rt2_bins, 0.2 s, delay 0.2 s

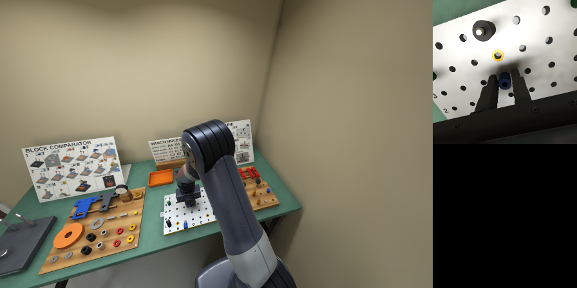R 441 158 7, 0 0 -100, 1 -100 0, 23. Base. Camera 25 132 706, 76 -20 -61, -25 -97 0

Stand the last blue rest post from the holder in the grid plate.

0 126 115 152 128 128 128 201 128 128 128
